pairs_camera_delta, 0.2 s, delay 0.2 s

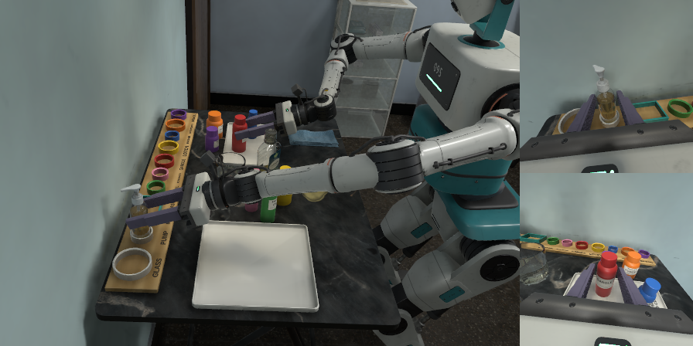R -60 -128 1309, -96 23 15, -1 -56 83, 54. L -268 89 953, -96 24 14, -1 -56 83, 50. Base. Camera 710, 7 -82 -56

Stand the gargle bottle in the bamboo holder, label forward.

R: position x=-6 y=+1 z=+1 rotation rx=+0.3 ry=-0.2 rz=+0.3 grip=-22 | L: position x=+0 y=-1 z=-1 | base forward=+0 left=+0 turn_left=+0.0
